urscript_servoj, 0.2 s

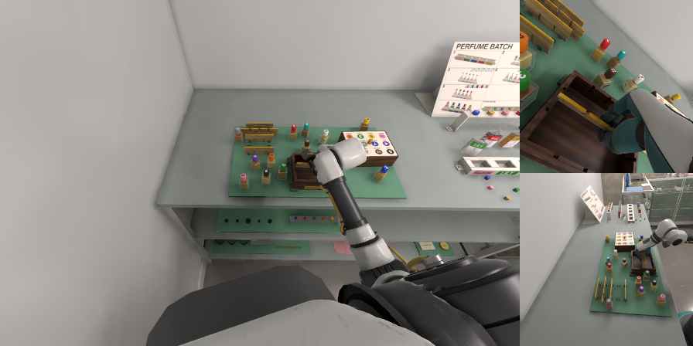R joints 4 22 108 8 -76 24, 459 -363 45, 0 -1 -100, 95 -31 0, 0, tips 15 42 124, 24 51 125, 6 52 124, -10 43 57, -22 41 52. Torso joints 422. Base. Camera 64 -25 656, 57 -16 -80, -28 -96 0
servoj([0.0674, 0.3804, 1.8768, 0.1313, -1.3298, 0.4206])
rq_move(255)
set_thumb([0.015, 0.042, 0.124])
set_index([0.024, 0.051, 0.125])
set_middle([0.006, 0.052, 0.124])
set_ring([-0.010, 0.043, 0.057])
set_little([-0.022, 0.041, 0.052])
set_torso([0.422])
set_base([0.000, 0.000, 0.0000])

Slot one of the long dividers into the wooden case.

servoj([0.0737, 0.3569, 1.8601, 0.0920, -1.3283, 0.4060])
rq_move(254)
set_thumb([0.015, 0.046, 0.123])
set_index([0.022, 0.047, 0.124])
set_middle([0.006, 0.051, 0.123])
set_little([-0.021, 0.040, 0.053])
set_base([0.000, 0.000, 0.0005])
